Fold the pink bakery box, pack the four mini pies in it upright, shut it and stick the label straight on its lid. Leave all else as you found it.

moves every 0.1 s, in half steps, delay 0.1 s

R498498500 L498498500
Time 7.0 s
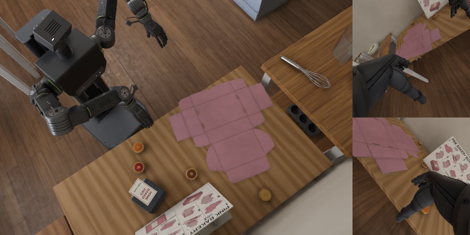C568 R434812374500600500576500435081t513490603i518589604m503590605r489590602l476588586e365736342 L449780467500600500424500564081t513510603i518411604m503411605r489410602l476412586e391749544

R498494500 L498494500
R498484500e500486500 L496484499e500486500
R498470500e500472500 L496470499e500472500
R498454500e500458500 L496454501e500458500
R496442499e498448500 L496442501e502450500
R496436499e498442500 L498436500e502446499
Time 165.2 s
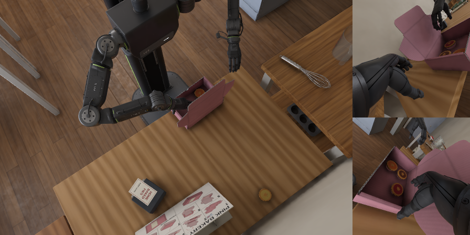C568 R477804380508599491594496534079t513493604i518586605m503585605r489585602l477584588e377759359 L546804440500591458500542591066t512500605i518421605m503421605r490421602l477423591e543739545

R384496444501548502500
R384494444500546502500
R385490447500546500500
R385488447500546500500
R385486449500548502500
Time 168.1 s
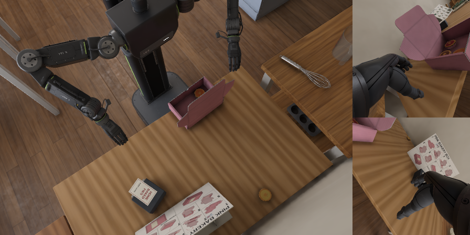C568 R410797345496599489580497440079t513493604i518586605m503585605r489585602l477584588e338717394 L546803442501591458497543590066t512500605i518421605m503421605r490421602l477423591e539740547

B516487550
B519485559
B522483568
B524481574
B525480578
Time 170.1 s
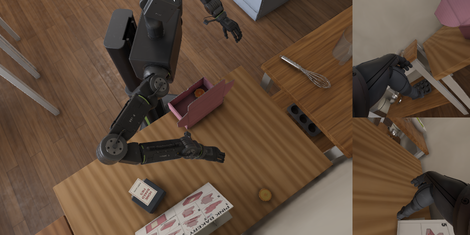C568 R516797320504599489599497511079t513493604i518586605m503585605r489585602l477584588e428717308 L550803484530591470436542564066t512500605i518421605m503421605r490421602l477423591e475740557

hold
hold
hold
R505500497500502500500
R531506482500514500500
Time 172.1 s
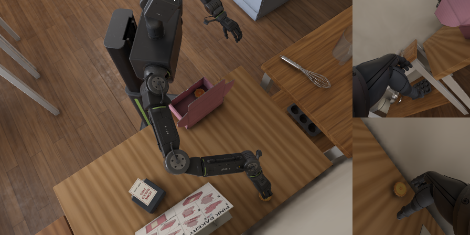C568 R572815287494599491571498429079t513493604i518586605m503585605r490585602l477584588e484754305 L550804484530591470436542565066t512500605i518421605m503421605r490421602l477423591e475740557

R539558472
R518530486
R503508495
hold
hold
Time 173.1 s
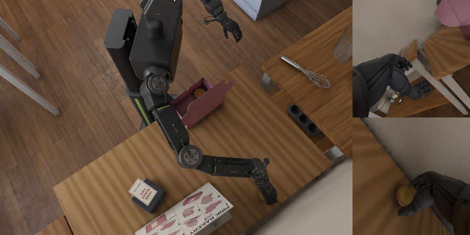C568 R578828283494599490569497428060t513503605i518577606m503575605r490576602l478573592e492761311 L550804484530591470436542565066t512500605i518421605m503421605r490421602l477423591e475739557

R499536494t500511500i500490500m500488500r500488500l499491499
Rt500502500i500489500m500501500r500488500
Rt500503500i500501500m500501500r500497500l500503499
R498500500t500507500i500501500m500501500
Rt500511500i500501500m500498500r500503500
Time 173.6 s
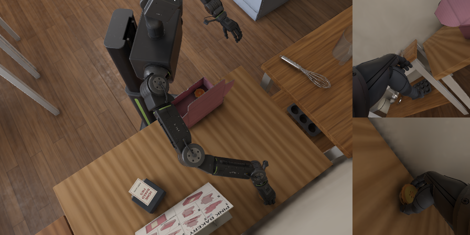C568 R578833282495599490569497428050t513508604i518570606m503571605r489565602l477567592e494763313 L550804484530591470436542565066t512500605i518421605m503421605r490421602l477423591e475739557

Rt500508500i500497500
Rt500508499i500493499m500495499r500498500l500498500
hold
Rm501494499r500497500l500497500
Rt500508499
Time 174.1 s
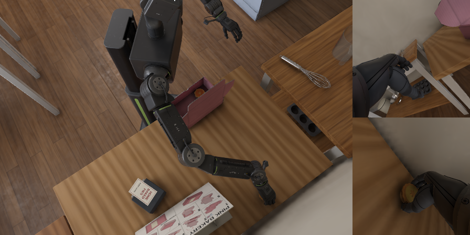C568 R578833282495599490569497428044t513511604i518568605m503568605r489564602l477565592e494763313 L550804483530591470436542565066t512500605i518421605m503421605r490421602l477423591e475739557

Rm500496500
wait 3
Rt500509499i500494500m500495499r500497500l500498500
hold
hold
R497460503
R492422508
R482392514500498500500
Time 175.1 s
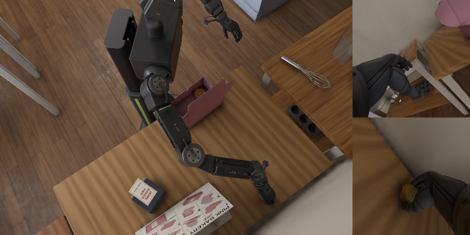C568 R578830282495599490569496428041t513513604i518566605m503566605r489562603l477563592e492761311 L550804483530591470436542565066t512500605i518421605m503421605r490421602l477423591e475739557

R471392520500492500500e452446460
R454408528502480500500
R438430539502468500500
R422452546502460500500
R413466550502456500500
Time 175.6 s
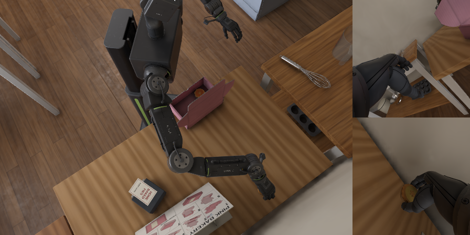C568 R570811287496599489578496437040t513513604i518566605m503566605r489562603l477563592e477750302 L550804484530591470436542565066t512500605i518421605m503421605r490421602l477423591e475739557

R408476553502454500500
R406480552501454502500
R406480552501454502500
R408482553501454502500
R408482553502454500500
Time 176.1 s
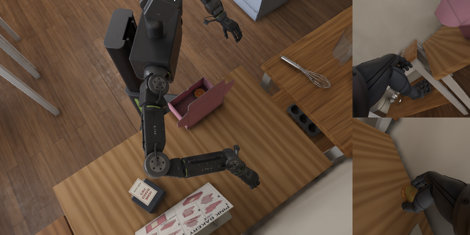C568 R552806298500599488594496466040t513513604i518566605m503566605r489562603l477563592e456740299 L550804483530591470436542565066t512500605i518421605m503421605r490421602l477423591e475739557

R408482553502454500500
R406480552502454500500
R408480553502456500500
R408482553502456500500
R408482553501456502500e426440526
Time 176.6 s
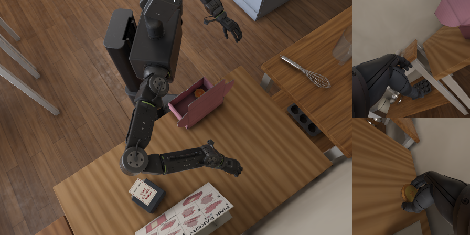C568 R533802309504599488600496498040t513514604i518566605m503566605r489562603l477563592e439728302 L550804483530591470436542565066t512500605i518421605m503421605r490421602l477423591e475740557

R406482552503454503500e431436531
R413482550502456500500e447432533
R437488535502468500500e467446525
hold
hold
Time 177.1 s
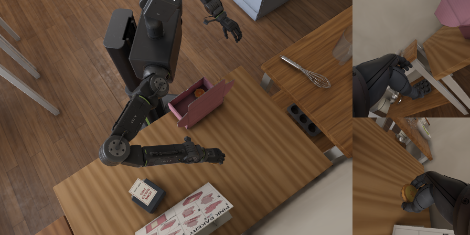C568 R516798319507599490596496527040t513514604i518566605m503566605r489562603l477563592e429716307 L550803484530591470436542565066t512500605i518421605m503421605r490421602l477423591e475739557

hold
Rt501508500i499496500r500498499
hold
B498501497
B494505489
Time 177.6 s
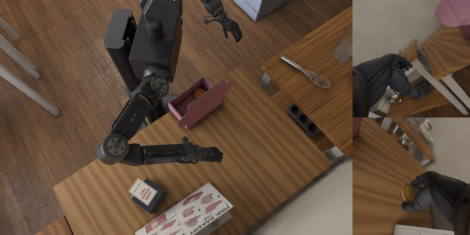C568 R516799319506599491596497528040t513514605i517566605m503566605r489561602l477563592e428716308 L550803483530591470436542565066t512500605i518421605m503421605r490421602l477423591e475740557

B487510477
B480516465
B474522453
R495494505 B469527443
B464531434
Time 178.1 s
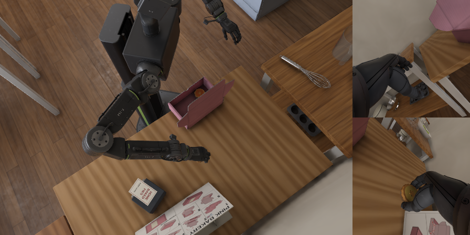C568 R494799321505599490599497516040t514514605i517566605m503566605r489561602l477563592e403716323 L548803480526591467444542572066t512500605i518421605m503421605r490421602l477423591e483739563

B461534428
B459536423
B457538420
Rt499508499 B457538418
B458538420
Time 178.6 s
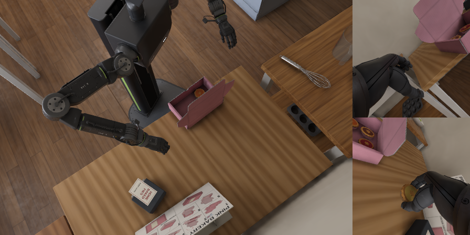C568 R447799336502599489599496489040t514514605i517566605m503566605r489561602l477563592e358716363 L541803474516591461466542584066t512500605i518421605m503421605r490421602l477423591e502740571

B459536424
B461533429
B466529436
B471525445
B476520456
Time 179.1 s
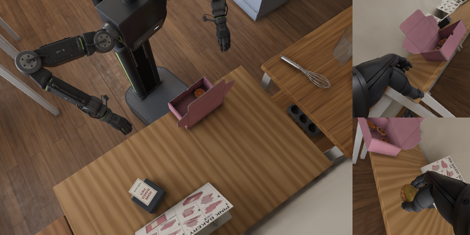C568 R407798361500599489593496464039t513514605i517566605m503566605r489561602l477563592e329716407 L534803471505590458488543590066t512500605i518421605m503421605r490421602l477423591e519740574

B482515468
B488509480
hold
hold
hold
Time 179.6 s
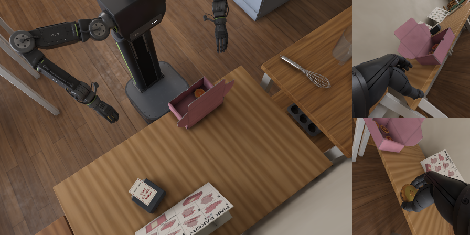C568 R396798372499599489590496457039t513514605i517566605m503566605r489561602l477563592e323716420 L531803471502590457496543590066t512500605i518421605m503421605r490421602l477423591e524740575

hold
hold
hold
hold
hold
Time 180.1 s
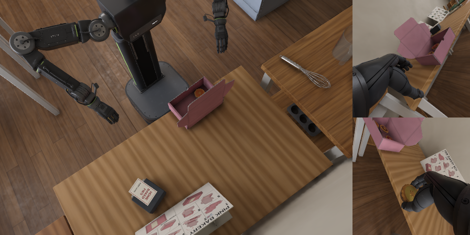C568 R396798371498599489590497457039t513514605i517566605m503566605r489561602l477563592e323716420 L531803470502591458496542590066t512500605i518421605m503421605r490421602l477423591e524740575

R506500501
R542502516500492500500
R581506531500484500500
R610510540500472500500
R618510541500462500500
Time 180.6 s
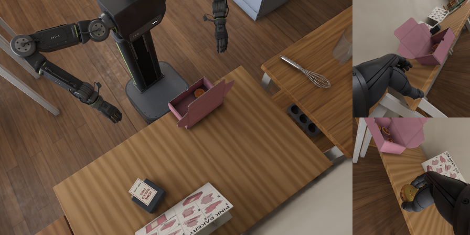C568 R404799374499599489592497462039t513514605i517566605m503566605r489561602l477563592e325722414 L531803470502591458496542590066t512500605i518421605m503421605r490421602l477423591e524740575

R618510540500454500500
R616510541500452498500
R615510543500452498500t499508498i501495499m500498500r501500500
R615510543500452498500
R617508543500452498500
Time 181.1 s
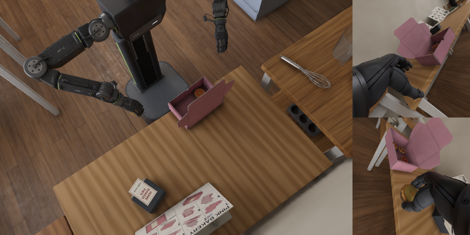C568 R429802382502599490600497494039t512514604i518566605m503566605r490561602l477563592e337740397 L531803470502591458496542591066t512500605i518421605m503421605r490421602l477423591e524740575

R618508541499452498500e597582434
R616508541499452498500
R615508543498450500500
R615508543500450500500
R615510543500452500500
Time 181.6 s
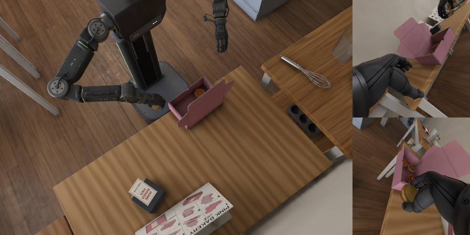C568 R455804390506599491595497530039t512514604i518566605m503566605r490562602l477563592e360756384 L531804470502591458496542591066t512500605i518421605m503421605r490421602l477423591e524740575

R616512541500452498500
R612520540500454498500t501507500i499496500r499499500
R597548535499466498500
R576580528499480498500
R543612518t501509499i500494500m501495500l500498500e553550518
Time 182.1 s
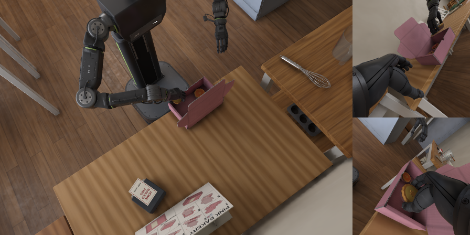C568 R479810398508599494581497558039t512514604i518566605m503566605r489562602l477563592e385766381 L532804470502591458496542591066t512500605i518421605m503421605r490421602l477423591e524740575

R519622508
R501604502
R496572499
R494538499
hold
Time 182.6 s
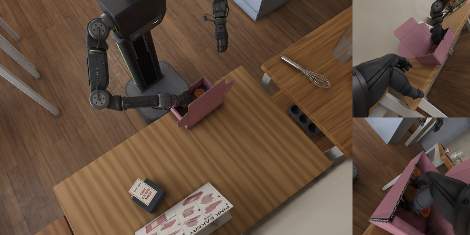C568 R483831399509599494580496560039t513514604i518565606m504565606r489561602l477561592e389774384 L531804470502591458496542590066t512500605i518421605m503421605r490421602l477423591e524739575

hold
hold
R498500500
hold
Rt500505500i500497500m500498500
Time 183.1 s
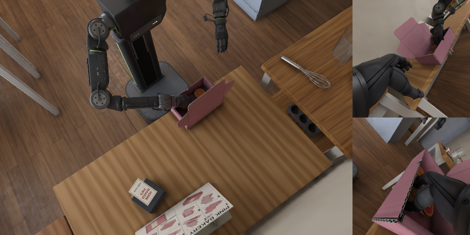C568 R483832399509599494580496560038t513514604i518565606m504565606r489561602l477561592e389775384 L532804470502591458496542590066t512500605i518421605m503421605r490421602l477423591e524739575

Rt500499500i500500501m500499500
Ri500501500m500501500r500501500l500501500
Rt500499500i500502500m500502500r500502500l500502500
Rt500498500i500502499m500503500r500503500l500503500
Rt500498500i500503500m500503500r500504500l500504500
Rt500491500i500507500m500508500r500511500l500512500
Rt500489500i500511500m500511499r500515500l500516498
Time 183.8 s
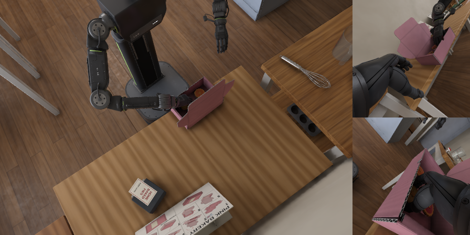C568 R483832399509599494580496560046t513510605i518569606m503569606r489565602l477565592e389775384 L532804470502591458496542590066t512500605i518421605m503421605r490421602l477423591e524739575

Ri500508499
Rl500505498
Rm500501500
hold
Rl499501500
hold
Rr501500500
hold
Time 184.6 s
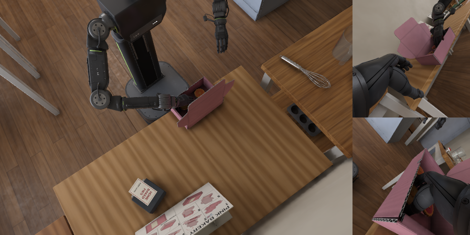C568 R483832399509599494580496560066t513500605i518579605m503579606r489579602l476580590e389775384 L532804470502591458496542590066t512500605i518421605m503421605r490421602l477423591e524739575

R498482501
R498450501
R498420501
R498404500
R498400500
R498400500
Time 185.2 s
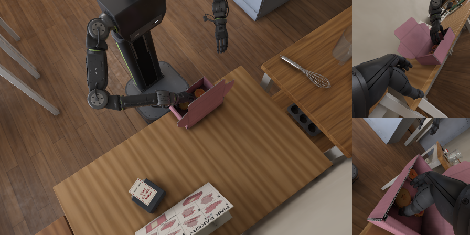C568 R483819399509599493580496560066t513500605i518579605m503579606r490579602l476580590e388769381 L531804470502591458496542590066t512500605i518421605m503421605r490421602l477423591e524739575

R496418501
R498450501
R498480501
hold
R498498500
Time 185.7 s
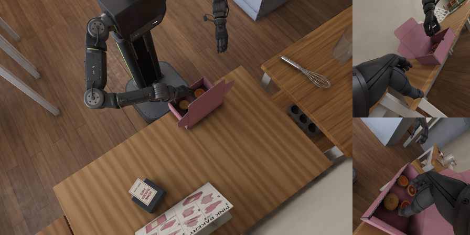C568 R483807399509599493580496560066t513500605i518579605m503579606r490579602l476580590e388765380 L532804470502591458496542590066t512500605i518421605m503421605r490421602l477423591e524740575

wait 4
R496498501
hold
hold
hold
R501500504500510500500t500502500i500496500m500498500r500497500 L504486484498498508500t500498500i500503500m500503500r500503500l500503501
R502502511500520498500t500508500i500490500m500492500r500492500l500495502e496498499 L511474470496496518500t500492500i500508500m500509500r500508500l500508501
R505502515501526496500t500512500i500487500m500488500r500488500l500491502e496496499 L514464456494496525500t500489500i500512500m500512500r500512500l500511501e545468457
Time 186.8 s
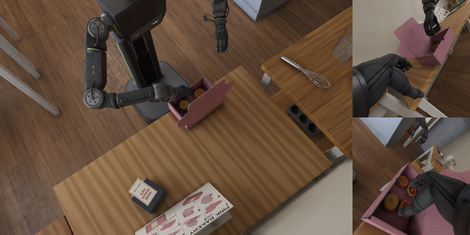C568 R483806399509599493582496557064t513501605i518576605m503578606r490578602l476580590e387765380 L532803469500590457494543590063t512499605i518423605m503423605r490423602l477425592e526738573

R503502513501526496500t500511500i500487500m500488500r500488500l500490502e494502501 L514464456494496525500t500489500i500512500m500512500r500512500e545464455
R503502513501524496500t500511500i500495500m500489500r500490500l500489500e496502501 L512466458495496523500t500491500i500505500m500505500r500505500e536470459
R503502513501522496500t500503500i500495500m500494500r500495500l500496500e497512505 L511468461495496521500t500497500i500504500m500504500r500504500l499499499e531478464
R503500513501522496500t500503500m500496500r500497500l500496500e499508504 L510470463493496521500t500497500l499500499e526482467
R503502515501524496500t500499500i499500500m500499500l500497500e501514506 L513468462493494521500t500497500i500504500
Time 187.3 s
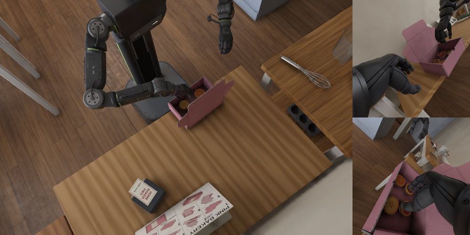C568 R484807402510599492591494541035t513514605i518562605m503562606r490563602l477566592e387766380 L535796460485588454484543589038t513486605i518435605m503435605r490435602l477434592e533732564

R503502515501526496500t500509498i499496499m500497499e502518509 L514466458495494523500t501487497i500508498m500504499
R505502515501528496500t500502500i500499500m500500499l500499500e504522509 L515462454494494525500t500499500i499500500m500501500
R506502518501532496500t500507499i500497500m500498499l500499500 L516456446493494529500t500503500i500498500m500499500
R508502520499538494500t500498501i500501501m500501501 L521450437490492535500i500496501
R509504525499542494500 L522444429489492539500
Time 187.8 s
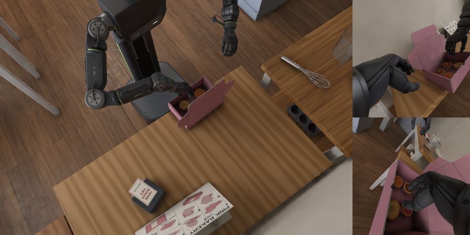C568 R486808405511599491597492522027t513520604i518559605m503560605r490562602l477563592e387770382 L538788450471582450472542586033t513483604i518438605m503437605r490436602l477435591e539728556

R509504525499546494500m500501500 L523442425488492542500
R510502527501546494500t500499500i500501500 L522440423488492542500
R511502525502548492500 L522440423488490544500
R509502525502548492500 L520440422488490542500
R509504525499546494500 L516442422488490542500
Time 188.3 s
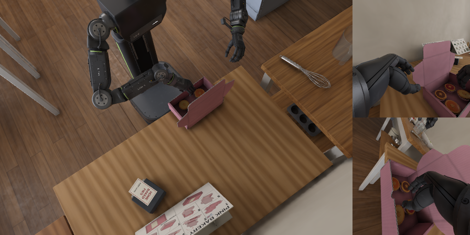C568 R488809410511599487598487488031t513518605i517561606m503561605r490562602l477563592e393780388 L542776433451566443454536581036t513485604i518437605m503436605r490436602l476435591e544721540

R508502527501544494500e547516517 L507446424489492540500
R512500529501538494500e564456480 L498454430491492537500
R512500529501536494500e596364438 L489460432493492531500e508490438
R510502527501536494500e638278433 L476462427495494521500e504478431
R504506517501540496500e667238469 L466462416e497462413
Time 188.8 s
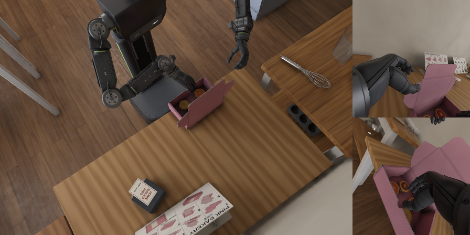C568 R491809417512598485590483460031t513518605i517561606m503561605r490562602l477563592e409766383 L542766417438546437441526577036t513485604i518437605m503436605r490436602l476435591e547717526

R502506509500544498500e675248526 L465468428e493462422
R501502506500548498500e661292574 L475478455e493474449
R504500511500550498500e641344602 Le497488479
R506498518500550498500e616388611
R506500518500540498500e582432591
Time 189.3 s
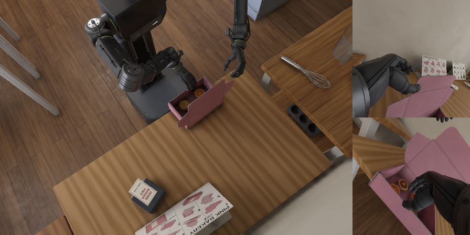C568 R493811420511598482572480433031t513518605i517561606m503561605r490562602l477563592e442725394 L537761406437544436440525576036t513485604i518437605m503436605r490436602l476435591e546712516

Re545466555
R499500504500510500500
hold
hold
hold
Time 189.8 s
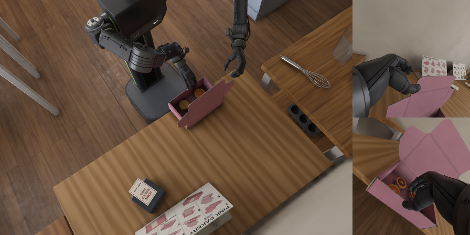C568 R494811421509598481561479424031t513518605i517561606m503561605r490562602l477563592e448720401 L537761406437544436440525576036t513485604i518437605m503436605r490436602l476435591e546712516

hold
R498502501t500501500i500499500r500499500 L494500499t500499500i500501500l500502500
R498518500t500505500i500494500m500496500r500495500l500495500 L483510486t500495500i500505500m500504500r500505500l500506500
R498536500 L468520470i500505500
R498550500t500505500i500494500m500496500r500495500l500495500 L458528458t500495500i500505500m500504500r500505500l500506500
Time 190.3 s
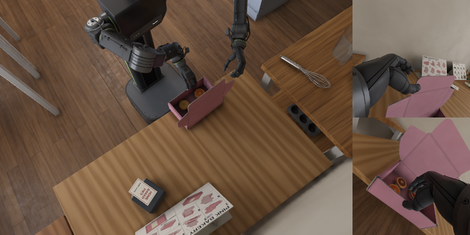C568 R494812421509598480561479424026t513520605i517558606m504559605r490559602l477560592e448723401 L536762405438544435440525576031t513482604i518440605m503438605r490439602l476439591e546713514

R498550501t500505500i500494500m500496500r500495500l500495500 L459526456t500496500i500505500m500504500r500505500l501506500
R496536501i500494500m500496500r500495500l500495500 L468518468t500496500i500505500m500504500r500505500
R496518501t500504500i500494500m500496501r500495500l500494500 L481508485t500496500i500506500m500504500r500505500l500505500
Rt500505500i500494500m500496501r500495500l500494500 Lt500496500i500506500m500504500r500505500l500504500
Rt500505500i500494500m500495500r500495500l500494500 Lt500496500i500506500m500504500r500505500l500504500
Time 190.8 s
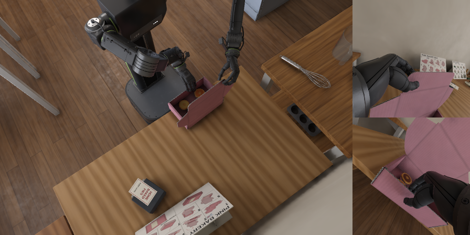C568 R494820421509598481561479424012t513527605i517549606m504553606r490551602l477552592e450729402 L530766398438544435440525576018t513476604i518448606m504444605r490446602l477447591e546714507

Rt500505500i500493500m500494500r500495500l500494500 Lt500496500i500506500m500504500r500505500l500504500
Rt500505500i500498499m500494499r500495500l500494500 Lt500496500i500506500m500504500r500505500l500504500
Rt500505500i500498499m500494500r500495500 Lt500496500i500507499m500504500r500505500l500504500
Rt500502499i500497499m500499499r500494500l500496500 Lt500495500m500504500r500505500l500504500
Rt502518493i499488496m500497498r500495499l500496500 Lt500495500i500502499m500505500r500505500l500504500
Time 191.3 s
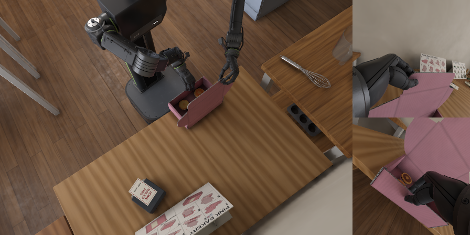C568 R494820421509598481561479424001t513531605i517544606m504545606r490545603l477544592e450729402 L530766398438544435440525576005t513471605i518456606m504450605r490454602l477453591e545714507

Rt504532482i498480491m500493496r500495497 Lt499500500i500501500m500505500
Rt507541472i498476487m501490495r501493496 Lt500501499m500505500
Rm501492495 Lt500496499m500499500r500502500l500502500
Rm500491495 Lt502480493i499510496m500502498r500503500l500503500
Rt506539473i497476486 Lt504466483i498518491m500506496
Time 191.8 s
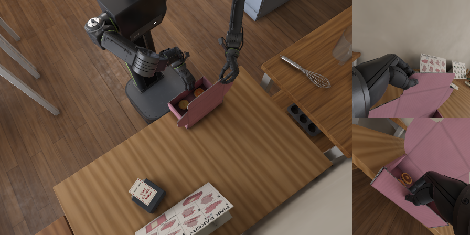C568 R494820421509598481561480424000t513533604i517542606m505543604r489544603l477540592e450729402 L530766398438544435440525576002t513470605i518456606m504455605r490459603l476457592e545714507

Rt506539474 Lt506460474i497524486m501510495
Li497526485r501507496
L496496499t505464475i497527484m500509495r502508496
Lt504464476
Lr502506497
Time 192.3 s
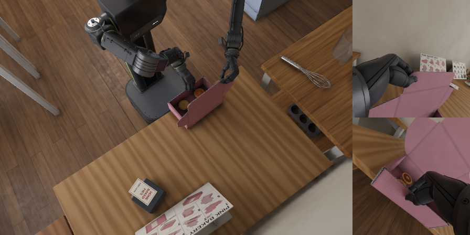C568 R494820421509598481562479424000t513533604i518542605m501543604r489544603l477540592e450729402 L530766398438544435440525576000t514465604i518455606m503458604r490461602l476459591e545714506

Lm503507496
hold
hold
Lt501479491i498514494m499504498r500503498
Lt499500500i500499500m497501500r501500500
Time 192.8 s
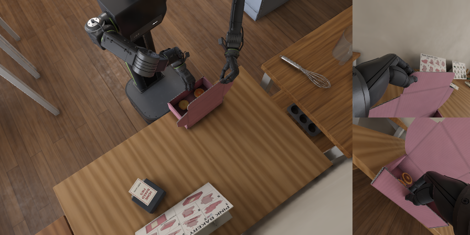C568 R494820421509598481562479424000t513533604i518542606m501543604r489544603l477540592e450729402 L530766398438544435440525576000t515465604i518455606m505457604r490461602l476459591e545714506

Rm503490494 Lt500501500i501499500m498500500r500499500l500499500
L496498501t500501499i503498500m499499499r500498500l500498500
Lt500501499i501498499m499498499r500498500l500497500
Lt500502500i501497500m499497500r500497500l500496500
Lt500508500i501491500m500491501r500488500l499488500
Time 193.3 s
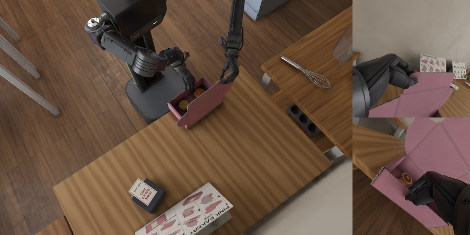C568 R494820421509598481562479424000t513533604i518542606m503543604r489544603l477540592e450729402 L530766398438544435440525576002t514469604i517452606m502455603r490458603l476457591e545714506

L496498501t499513501i500487500m500486502r500484501l500485500
Lt499514500i500487499m501485501r500484500l500482500
Lm501489500l501489500
Rt506539474r502492496 Li500496500m501494500r500493499l501493500
hold
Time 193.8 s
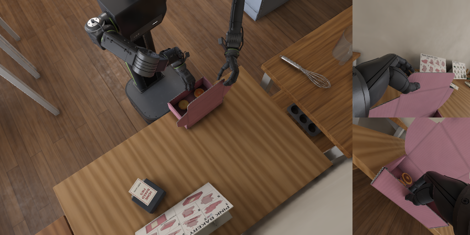C568 R494820421509598481562479424000t513533604i518542606m503543604r489544603l477540592e450729402 L530766398438544435440525576033t513483604i518437605m503438605r490440603l476437592e545714506

hold
hold
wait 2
L504492509
L517484524
L530474538
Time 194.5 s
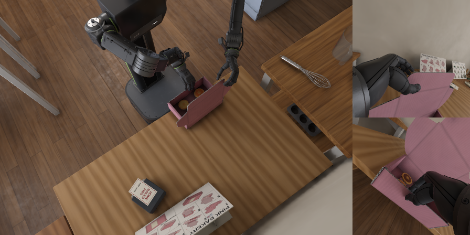C568 R494820421509598481561479424000t513533604i518542606m503543604r490544603l477540592e450729402 L530765399438544436440525576035t513485604i518437605m503437605r490437602l477435592e546714508

L537468545
L526468564
L504470591
L483472617
L472472631
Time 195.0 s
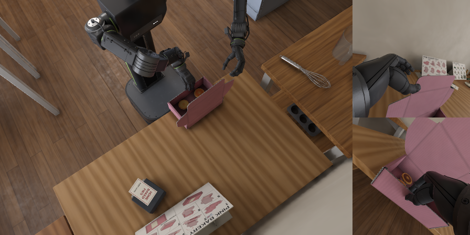C568 R494820421509598481562480424000t513533604i518542606m503543604r490543602l477540592e450729402 L536760412438544435439525575035t513485604i518437605m503437605r490437602l477435592e545713527

L466474630
L460478620
L454484602e453506606
L443496569500502500500e466524578
L436506539
